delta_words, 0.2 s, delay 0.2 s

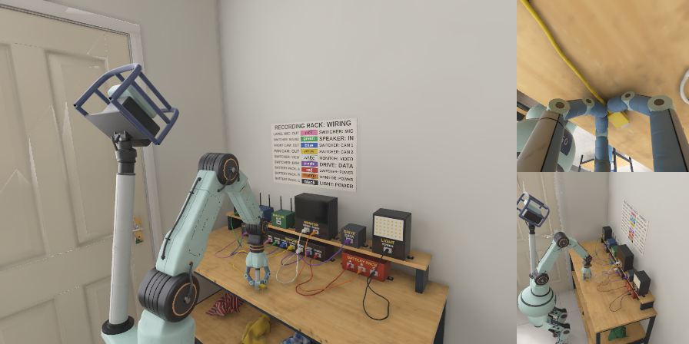R -35 627 980, -4 99 -14, 90 -2 -44, 4, tips 0 -2 130, 14 8 131, -11 5 130. Base. Camera 628, -1 15 99, 100 5 0

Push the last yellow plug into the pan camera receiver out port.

R up 35 close 4t500501500i495498498m503500500 B500500500
